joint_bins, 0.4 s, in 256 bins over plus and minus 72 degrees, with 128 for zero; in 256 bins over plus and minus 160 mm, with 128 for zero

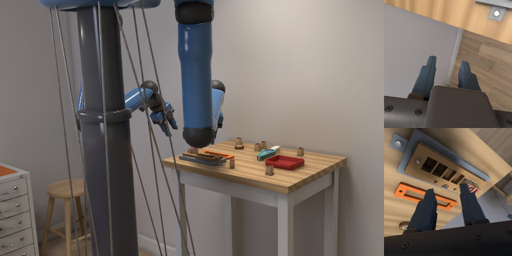R joints -29 -7 122 14 -97 -12, 368 8 93, 14 35 -92, -72 68 15, 37. L joints 3 -25 135 1 -79 -93, 389 227 105, 53 1 -85, -85 1 -53, 37. Torso joints 698. Base. Camera -938 -1134 475, 72 67 -19, 68 -74 -4

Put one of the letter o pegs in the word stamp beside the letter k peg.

140 117 139 127 133 178 100 127 128 128 127 128 129 100 128 128 128 128
